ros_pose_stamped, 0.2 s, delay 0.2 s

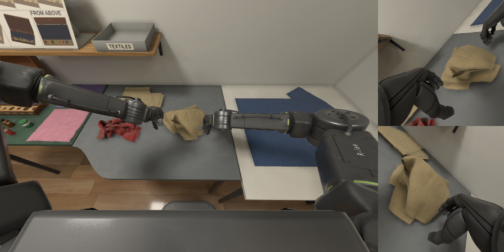R 503 -91 87, -4 6 -100, 99 12 -3, 50, tips 13 9 105, 18 71 105, 3 71 105, -10 71 102, -22 70 93. L 486 143 162, 0 0 -100, -98 21 0, 50, tips 13 -8 105, 18 -70 105, 3 -71 105, -10 -72 102, -22 -70 93. Base. Head 0 54. Camera 127 0 635, 58 0 -81, 0 -100 0
right_pose: {position: {x: 0.5032, y: -0.0906, z: 0.0873}, orientation: {x: -0.662, y: -0.749, z: -0.010, w: 0.035}}
right_gripper: {position: 0.0496}
right_thumb: {thumb_x: 0.0129, thumb_y: 0.0086, thumb_z: 0.1048}
right_index: {index_x: 0.0176, index_y: 0.0708, index_z: 0.1054}
right_middle: {middle_x: 0.0034, middle_y: 0.0709, middle_z: 0.1054}
right_ring: {ring_x: -0.0104, ring_y: 0.0714, ring_z: 0.1023}
right_little: {little_x: -0.0224, little_y: 0.0698, little_z: 0.0931}
left_pose: {position: {x: 0.4860, y: 0.1427, z: 0.1617}, orientation: {x: 0.630, y: -0.776, z: -0.001, w: 0.000}}
left_gripper: {position: 0.0499}
left_thumb: {thumb_x: 0.0126, thumb_y: -0.0081, thumb_z: 0.1046}
left_index: {index_x: 0.0176, index_y: -0.0705, index_z: 0.1055}
left_middle: {middle_x: 0.0035, middle_y: -0.0708, middle_z: 0.1053}
left_ring: {ring_x: -0.0104, ring_y: -0.0716, ring_z: 0.1022}
left_little: {little_x: -0.0224, little_y: -0.0699, little_z: 0.0930}
base: {forward: 0.0000, left: 0.0000, turn_left: 0.000}
head: {pan: 0.001, tilt: 0.948}

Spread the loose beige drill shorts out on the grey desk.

right_pose: {position: {x: 0.5104, y: -0.0873, z: 0.0917}, orientation: {x: -0.654, y: -0.757, z: 0.002, w: 0.002}}
right_gripper: {position: 0.0497}
right_thumb: {thumb_x: 0.0130, thumb_y: 0.0083, thumb_z: 0.1048}
right_index: {index_x: 0.0176, index_y: 0.0709, index_z: 0.1047}
right_middle: {middle_x: 0.0034, middle_y: 0.0711, middle_z: 0.1053}
right_ring: {ring_x: -0.0105, ring_y: 0.0712, ring_z: 0.1023}
right_little: {little_x: -0.0235, little_y: 0.0723, little_z: 0.0914}
left_pose: {position: {x: 0.4860, y: 0.1426, z: 0.1618}, orientation: {x: 0.630, y: -0.776, z: -0.001, w: 0.000}}
left_gripper: {position: 0.0496}
left_thumb: {thumb_x: 0.0127, thumb_y: -0.0084, thumb_z: 0.1048}
left_index: {index_x: 0.0176, index_y: -0.0708, index_z: 0.1057}
left_middle: {middle_x: 0.0034, middle_y: -0.0710, middle_z: 0.1053}
left_ring: {ring_x: -0.0105, ring_y: -0.0715, ring_z: 0.1022}
left_little: {little_x: -0.0235, little_y: -0.0724, little_z: 0.0913}
base: {forward: 0.0000, left: 0.0001, turn_left: 0.000}
